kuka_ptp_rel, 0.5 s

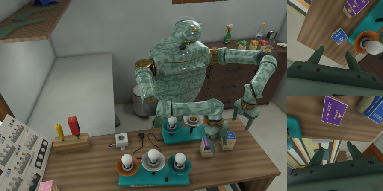R joints 94 16 -84 87 -145 98 29, 592 -23 154, 38 8 -92, -21 98 0, 74. L joints 120 31 -110 94 -101 95 -47, 522 147 191, 0 -1 -100, -98 -22 0, 70. Torso joints 279. Base. Camera 1064 -539 949, -76 22 -61, 31 95 -3

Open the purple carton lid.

R: PTP_REL {A1 -12.82, A2 20.49, A3 5.80, A4 22.10, A5 -1.14, A6 -29.03, A7 -10.70}
R: GRIP(77.5)
L: PTP_REL {A1 -2.82, A2 -7.16, A3 4.20, A4 -3.85, A5 -1.92, A6 2.39, A7 47.07}
